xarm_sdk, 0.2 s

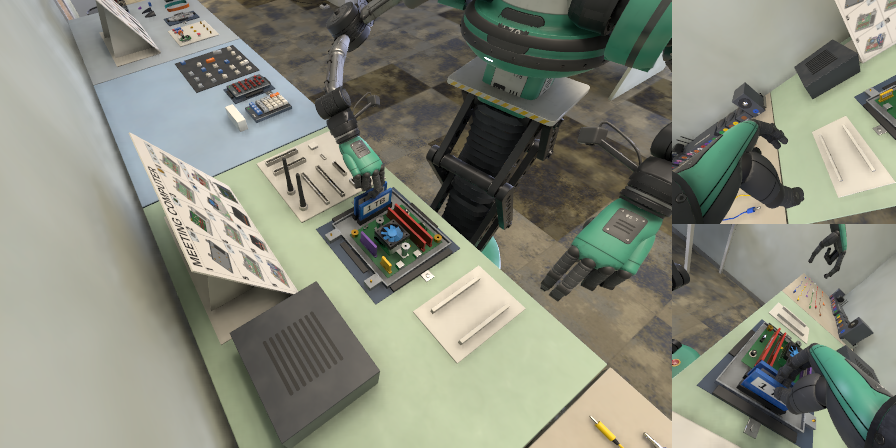R 398 -97 79, 1 11 -99, 15 98 11, 1, tips 15 40 124, 23 56 125, 7 56 125, -10 43 56, -22 42 51. L 413 329 212, 0 -1 -100, -100 1 0, 68, tips 15 -5 125, 23 -88 126, 6 -89 126, -10 -40 66, -21 -39 59. Base. Camera 846 295 703, -39 -47 -79, -72 69 -5
right.set_servo_cartesian([398.2, -96.9, 78.6, 173.8, -0.1, 171.5])
right.set_gripper_position(10)
right.move_thumb(15.4, 39.9, 123.9)
right.move_index(23.1, 56.0, 125.3)
right.move_middle(7.3, 55.8, 124.9)
right.move_ring(-10.3, 43.0, 56.1)
right.move_little(-22.0, 41.7, 50.5)
left.set_servo_cartesian([413.2, 328.6, 211.8, -179.8, -0.4, -90.7])
left.set_gripper_position(605)
left.move_thumb(15.5, -5.2, 124.6)
left.move_index(23.4, -88.2, 125.6)
left.move_middle(6.4, -88.8, 125.7)
left.move_ring(-9.8, -40.2, 66.1)
left.move_little(-20.9, -38.8, 59.4)
base.move(0.0, 0.0, 0.0)

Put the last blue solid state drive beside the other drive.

right.set_servo_cartesian([398.2, -97.5, 78.3, 173.8, -0.1, 171.5])
right.set_gripper_position(17)
right.move_thumb(15.4, 39.3, 123.7)
right.move_index(24.1, 57.0, 125.3)
right.move_middle(6.3, 56.8, 124.9)
right.move_ring(-10.6, 42.4, 55.9)
right.move_little(-21.3, 40.9, 51.0)
left.set_servo_cartesian([413.0, 328.5, 211.9, -179.7, -0.4, -90.7])
left.set_gripper_position(604)
left.move_thumb(15.4, -5.0, 124.6)
left.move_index(23.4, -88.4, 125.6)
left.move_middle(6.4, -89.0, 125.8)
left.move_ring(-9.9, -40.2, 66.2)
left.move_little(-21.0, -38.9, 58.9)
